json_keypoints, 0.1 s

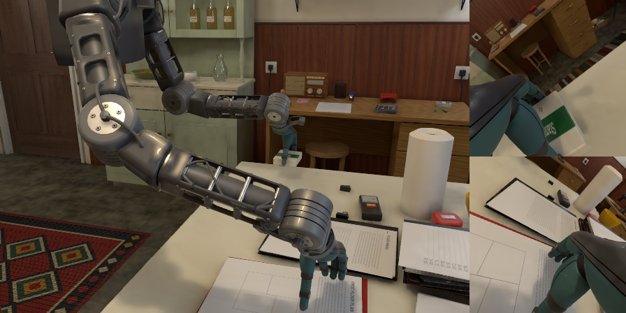R 485 -482 49, 0 0 -100, 56 83 1, 96, tips 15 -12 123, 21 106 124, 4 106 125, -13 107 122. L 527 224 76, 0 1 -100, -39 -92 -1, 96, tips 15 11 123, 21 -103 125, 4 -98 125, -13 -98 121. Base. Camera 323 -1153 539, 1 95 -32, 100 -1 -1
{"right": {"points": [485.1, -482.1, 169.4, 452.8, -529.4, 49.1, 518.1, -433.6, 49.8], "thumb": [15.0, -12.0, 123.1], "index": [21.1, 105.7, 124.2], "middle": [4.0, 106.3, 125.3], "ring": [-12.5, 106.7, 121.6]}, "left": {"points": [526.5, 223.0, 196.0, 504.3, 170.5, 75.5, 549.7, 277.2, 76.5], "thumb": [14.9, 11.5, 122.6], "index": [20.7, -102.7, 124.9], "middle": [4.0, -98.2, 125.2], "ring": [-12.9, -98.0, 121.3]}, "base": [0.0, 0.0, 0.000]}

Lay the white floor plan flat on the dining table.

{"right": {"points": [493.6, -478.6, 157.1, 461.6, -526.5, 36.9, 527.0, -430.7, 37.3]}, "left": {"points": [519.4, 223.8, 198.0, 492.7, 181.4, 77.7, 547.3, 267.5, 78.4], "thumb": [13.7, 5.1, 123.5], "index": [20.7, -99.4, 126.0], "middle": [3.9, -87.9, 125.2], "ring": [-12.5, -94.1, 122.3]}}
